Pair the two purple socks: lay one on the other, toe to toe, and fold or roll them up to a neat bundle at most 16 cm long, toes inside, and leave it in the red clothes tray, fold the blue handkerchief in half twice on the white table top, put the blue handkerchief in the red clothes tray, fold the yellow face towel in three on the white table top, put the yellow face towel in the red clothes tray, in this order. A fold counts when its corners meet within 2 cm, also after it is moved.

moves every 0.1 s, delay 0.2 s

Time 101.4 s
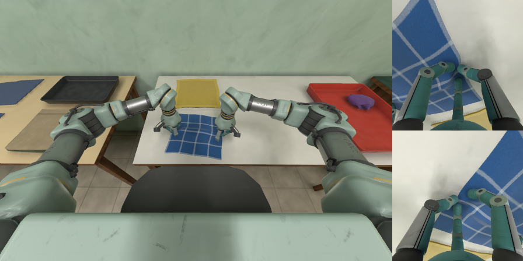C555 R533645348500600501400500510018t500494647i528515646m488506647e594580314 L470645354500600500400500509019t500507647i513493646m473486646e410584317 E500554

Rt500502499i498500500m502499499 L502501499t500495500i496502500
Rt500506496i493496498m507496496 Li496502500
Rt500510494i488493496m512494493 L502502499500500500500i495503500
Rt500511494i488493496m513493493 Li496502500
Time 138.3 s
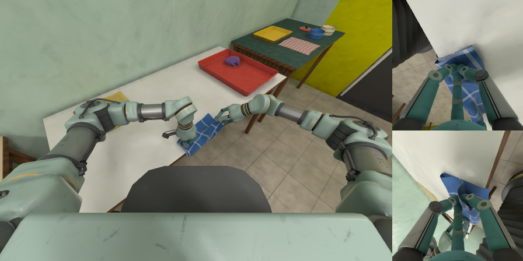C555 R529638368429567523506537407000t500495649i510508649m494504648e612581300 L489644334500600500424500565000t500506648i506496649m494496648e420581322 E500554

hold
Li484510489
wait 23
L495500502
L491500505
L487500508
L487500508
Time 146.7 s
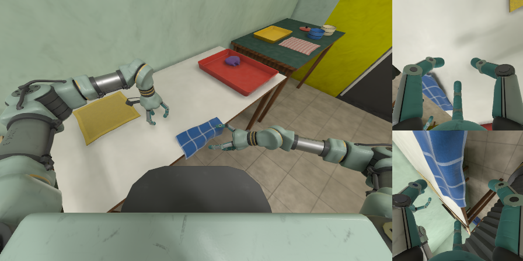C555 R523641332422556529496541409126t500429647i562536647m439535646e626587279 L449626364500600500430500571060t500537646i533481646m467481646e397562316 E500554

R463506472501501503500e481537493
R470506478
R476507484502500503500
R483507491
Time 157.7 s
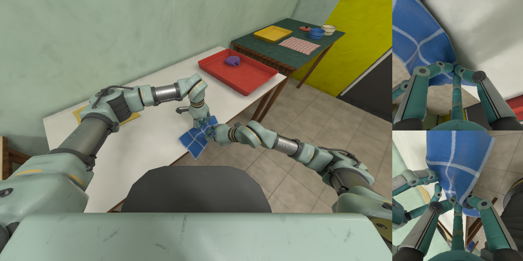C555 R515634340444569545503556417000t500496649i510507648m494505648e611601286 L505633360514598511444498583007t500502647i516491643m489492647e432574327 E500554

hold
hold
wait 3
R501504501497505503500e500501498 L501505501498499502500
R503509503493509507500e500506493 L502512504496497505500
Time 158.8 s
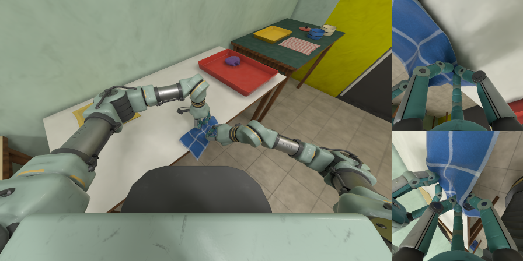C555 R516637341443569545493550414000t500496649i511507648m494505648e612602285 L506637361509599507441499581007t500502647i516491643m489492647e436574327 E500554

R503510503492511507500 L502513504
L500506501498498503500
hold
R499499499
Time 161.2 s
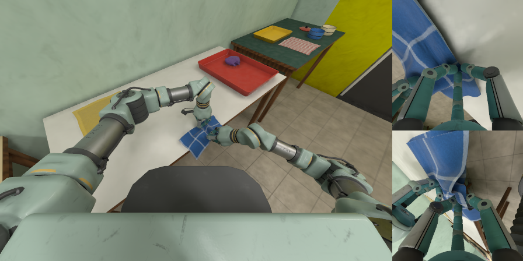C555 R518642344443568546473537411000t500496649i511507648m494505648e611608279 L507644363500600500436500577007t500517645i507496644m492496647e447575327 E500554

Lt500505500m502500499
Lt500507501i498501500
Lt500507501i499500501
Lt500507501
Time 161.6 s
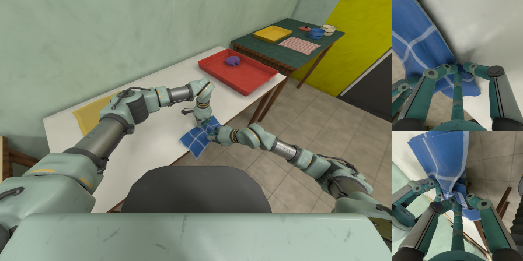C555 R518642344443568546473537411000t500496649i511507648m494505648e611608279 L507644363500600500436500577011t500522645i507496645m491496648e447575327 E500554

Lt500507501i500500501
Lt500507501
Lt500507500
Lt500506500
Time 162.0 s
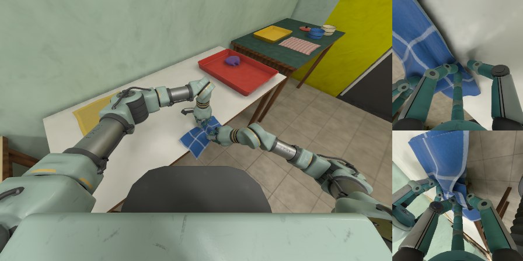C555 R518642344443568546473537411000t500496649i511507648m494505648e611608279 L507644363500600500436500577018t500532646i507496647m491495648e447575327 E500554

Lt500505500
hold
Lt500502500
hold
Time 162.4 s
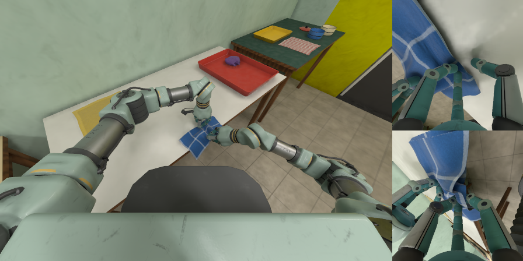C555 R518642344443568546473537411000t500496649i511507648m494505648e611608279 L507644363500600500436500577023t500539646i508496647m491495648e447575327 E500554

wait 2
L498493496497500498500
L497490493495500496500
L497494491494500495500
L497503490494500495500
L497507492496500496500
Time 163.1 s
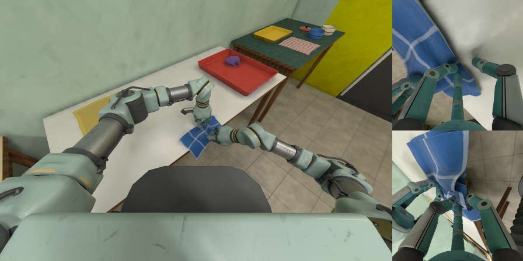C555 R518642344443568546473537411000t500496649i511507648m494505648e611608279 L507643363501600498436502577023t500539646i508496647m491496647e446575327 E500554

L498505495
L499502498499500499500
hold
hold
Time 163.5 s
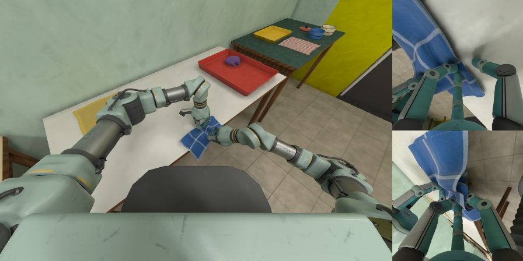C555 R518642344443568546473537411000t500496649i511507648m494505648e611608279 L507644360506600493437509577022t500539646i508496647m491496647e444577327 E500554

Lt500499501
Lt500498502
hold
hold
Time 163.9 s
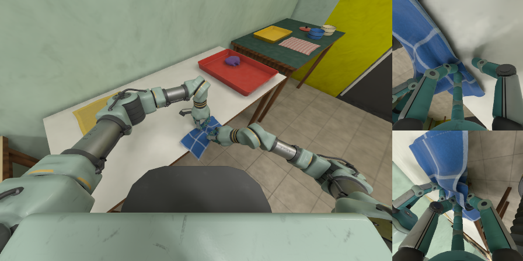C555 R518642344443568546473537411000t500496649i511507648m494505648e611608280 L507644361506600493437509577022t500539647i508496647m491496647e444577327 E500554

hold
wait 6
L500501497501500501500
L500501497502500502500
hold
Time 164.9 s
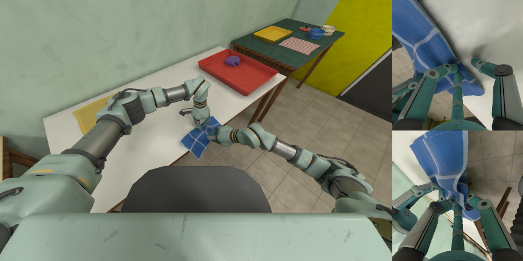C555 R518642344443568546473537411000t500496649i511507648m494505648e611608280 L507644361505600493436509577022t500538648i508496647m491496647e444577327 E500554

hold
hold
Lt500493499
L499500498500500500500t500497501
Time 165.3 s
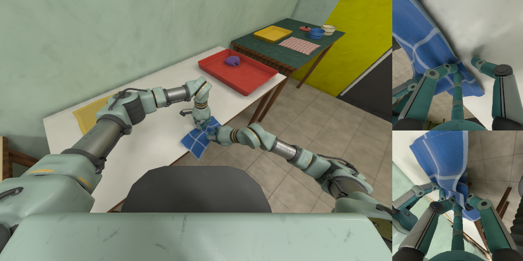C555 R518642344443568546473537411000t500496649i511507648m494505648e611608279 L507644360504600495436506577022t500538648i508496647m491496647e444576327 E500554

hold
hold
Lt500500501
hold
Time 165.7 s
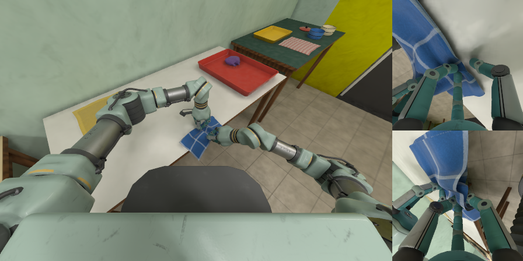C555 R518642344443568546473537411000t500496649i511507648m494505648e611608279 L507644360504600496436506577020t500535649i508496647m491496647e444576327 E500554

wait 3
L500501498502500502500
L500500498504500503500
L500500498505500503500
hold
Lt500499500
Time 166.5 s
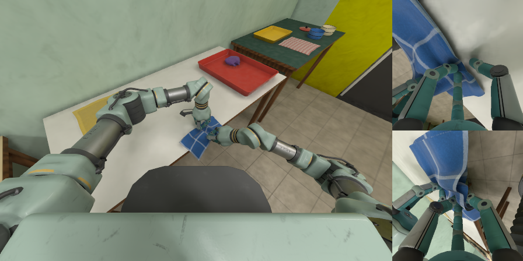C555 R518642344443568546473537411000t500496649i511507648m494505648e611608279 L507644360501600498436502577019t500535649i508496647m491496647e445576327 E500554

hold
hold
Lt500492499
Lt500496501
Lt500496501
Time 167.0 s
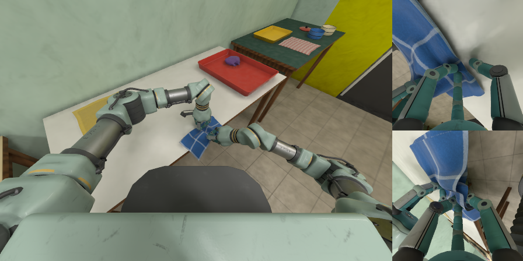C555 R518642344443568546473537411000t500496649i511507648m494505648e611608279 L507644360500600500436500577019t500534649i508496647m491496647e445576327 E500554

Lt500496500
Lt500495500
Lt500495500
Lt500494499
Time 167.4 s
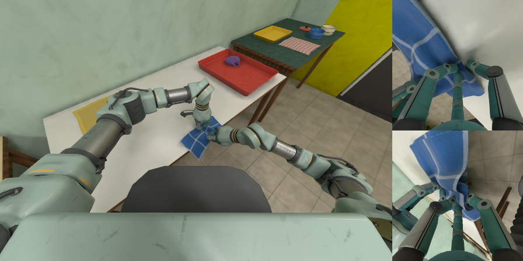C555 R518642344443568546473537411000t500496649i511507648m494505648e611608279 L507644360500600500436500577015t500527650i508496647m491496647e445576327 E500554

Lt500494499
Lt500493499
Lt500493498
Lt500493498
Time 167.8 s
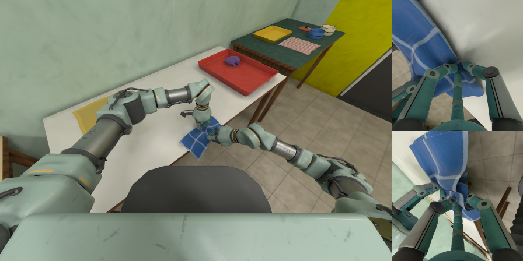C555 R518642344443568546473537411000t500496649i511507648m494505648e611608279 L507644360500600500436500577010t500520649i508496647m491496647e445576327 E500554

Lt500493498
Lt500494498
Lt500494498
Lt500494498
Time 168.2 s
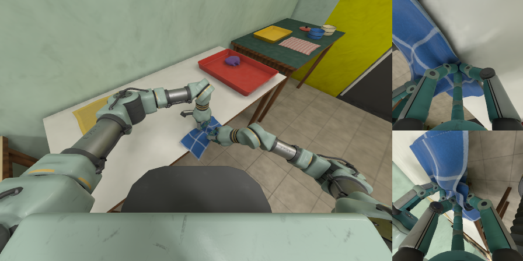C555 R518642344443568546473537411000t500496649i511507648m494505648e611608279 L507644360500600500436500577005t500512647i508496647m491496647e445576327 E500554

Lt500494498
Lt500495498
hold
hold
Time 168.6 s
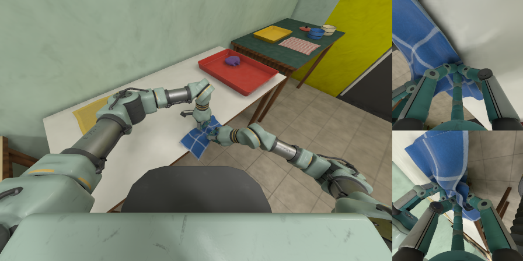C555 R518642344443568546473537411000t500496649i511507648m494505648e611608279 L507644360500600500436500577002t500508646i508496647m492495647e445576327 E500554

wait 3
R499494499504495497500 L499493499501500499500
R499489499507490493500 L498486498502499497500
R500483500511486490500 L498479498504499496500
R500481500513484489500 L498476498504498495500
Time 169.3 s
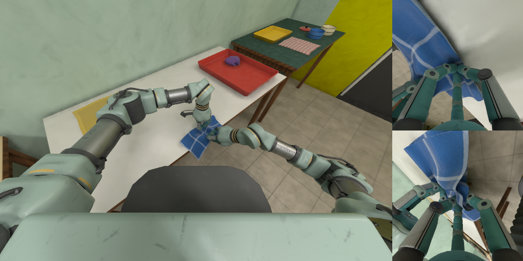C555 R518642343443568546475539411000t500496649i511507648m494505648e611607280 L507643360501600501436500577002t500508646i508496647m492494648e444575327 E500554

R500482499513484489500 L498476498504498495500
R500483499512485489500 L498479498504498495500
R499488499508489492500 L498485498
R499493499
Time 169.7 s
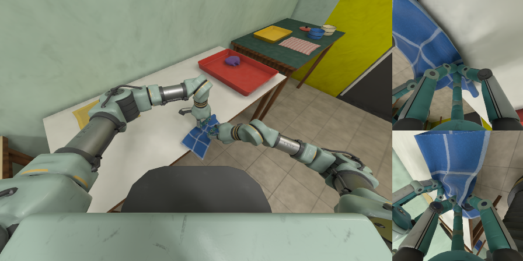C555 R518637344443569545494551414000t500496649i511507648m494505648e613602283 L507637360505600505435500576002t500508646i508496647m492494648e440573327 E500554

hold
hold
hold
hold
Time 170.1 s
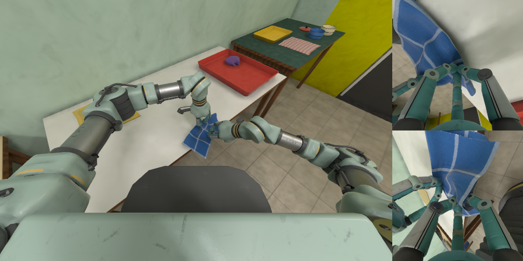C555 R518634344444570544505557418000t500496649i510507648m494505648e614599286 L506634360508599507434500575002t500508646i508496647m492494648e437572327 E500554

R499499499500501501500 L500499499
R499503499497505503500 L503504503499501501500
R498508498493509506500 L507510507498501502500
R497513497489514510500 L510516511496502504500
R497515497487516512500 L512518513496502505500
R497515497487517512500 L513518513496502506500
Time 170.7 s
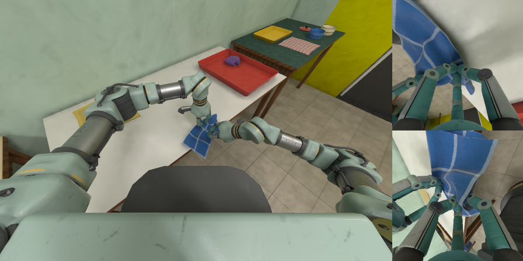C555 R518636344444569545498553415000t500496649i510507648m494505648e613602284 L508636361507600506435500576002t500508646i508496647m492494648e442573328 E500554

R497513498489515510500e493516490 L512516512497501505500
R498509498492511507500 L507511507498501503500
hold
hold
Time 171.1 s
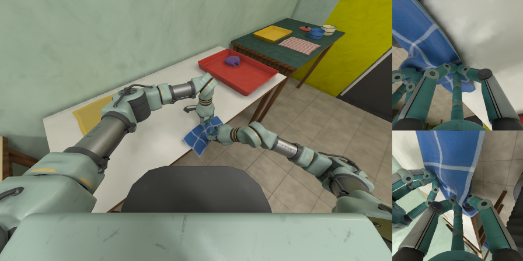C555 R517640343443568545478541411000t500496649i511507648m494505648e611607280 L511641365501600501436500577002t500508646i508496647m492494648e451573327 E500554

L499499500
hold
hold
hold
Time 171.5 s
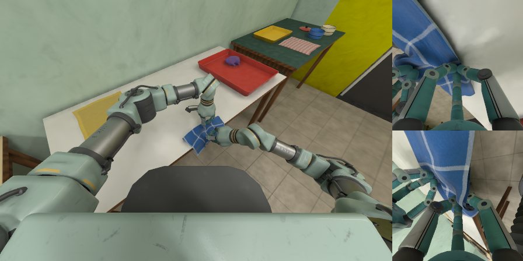C555 R517642343443568546473536411000t500496649i511507648m494505648e610608280 L512643366500600500436500577002t500507646i508496647m492493648e454574327 E500554

hold
hold
L498494499500500500500t500510501i506496499m493498499
L496488499500499500500t500521501i516491499m484494498
L491478497499495500500t500532499i524485498m474488497
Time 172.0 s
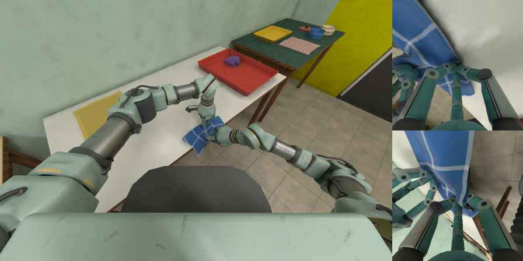C555 R517642343443568546473536411000t500496649i511507648m494505648e610608280 L512643366500600500436500577002t500507646i508495647m492493648e454574327 E500554

L485471493499489500500t500524500i521488500m479488500
L481473487498479500500t500512500i513493501m487492501
L480481479497471500500t500502501i505497501m496497501
L480490474495465501500
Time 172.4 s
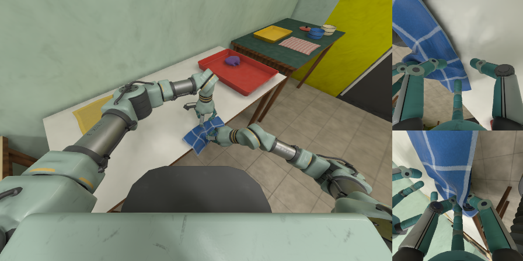C555 R517642343443568545473536411000t500496649i511507648m494505648e610608279 L510636366500600500431500573056t500538646i530483646m469483646e451571328 E500554

L480494472495463501500e473513496
L481495471495462500500
L481496471495462500500
L481496471495462500500
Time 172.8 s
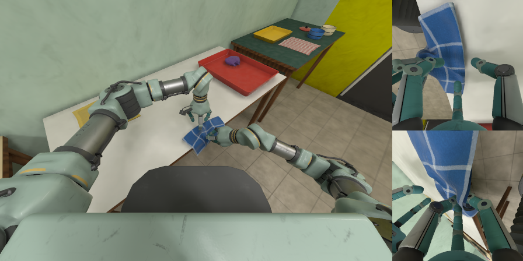C555 R517642343443568546473536411000t500496649i511507648m494505648e610608280 L503633358500600495409502542060t500538647i532481647m467481646e442571328 E500554

L481496471495462501500
L482498472496462501500
L483499473496462501500
L485503474495462500500
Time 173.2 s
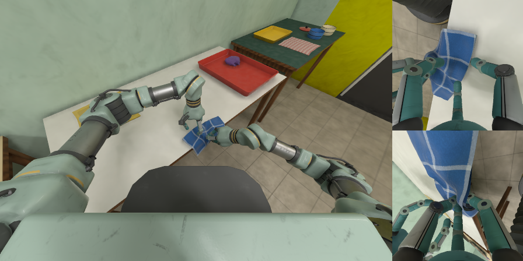C555 R517642343443568546473536411000t500496649i511507648m494505648e611608279 L497632348504599491400503494060t500538647i532481647m467481646e430578325 E500554

L487505475495462500500
L489508477495464500500
L491509480496467501500
L495507486497477501500
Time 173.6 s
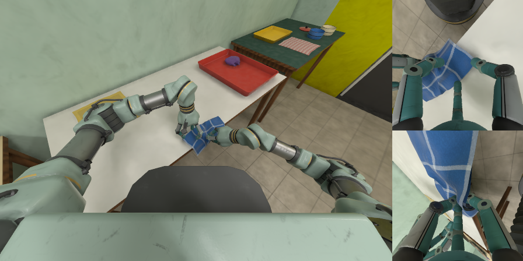C555 R517642343443568545473536411000t500496649i511507648m494505648e611608280 L493634340508599488412502453060t500538647i532481647m467481646e423586321 E500554

hold
L499500497500496500500
hold
hold
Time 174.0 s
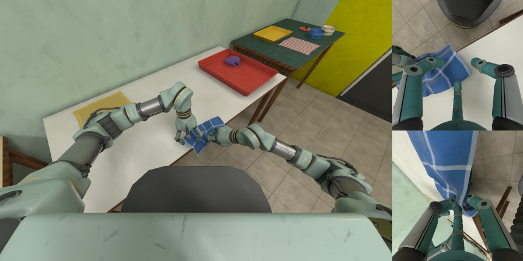C555 R517642343443568546473536411000t500496649i511507648m494505648e611608280 L491636336510599487423499436060t500538647i532481647m467481646e421590319 E500554

hold
L498506497
L497514495
L497520494
L497521495
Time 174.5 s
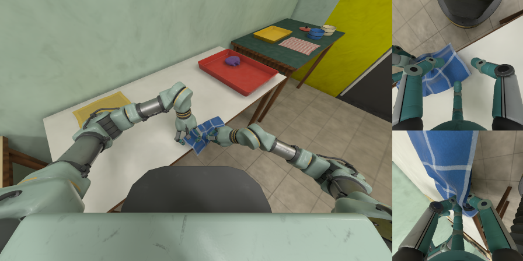C555 R517642343443568546473536411000t500496649i511507648m494505648e611608280 L491637336510599488423500436060t500538647i532481647m467481646e421591318 E500554

R499499499 L493514496
R498499499 L487507495
R496499497500499500500 L481502494501500500500
R494499494 L478500492502500501500
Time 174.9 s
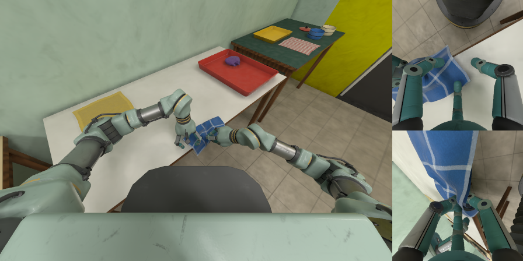C555 R517642343443568546473536411000t500496649i511507648m494505648e611608280 L490643335510599487423500436060t500538647i532481647m467481646e420594316 E500554

R491499490500498500500 L477500492503500503500
R489499488500497500500 L477501491505500505500
R488499488500496500500 L479502491508500507500m500500501
R489499490 L482502492510500508500
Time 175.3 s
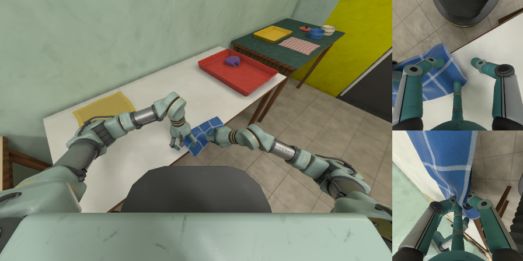C555 R515642341442568545474536411000t500496649i511507648m494505648e610609280 L483644333508599490423500436059t500538647i532481647m468481646e413594313 E500554

R492499492 L488501494
R496499495500499500500 L493501496504500504500m499501500
hold
hold
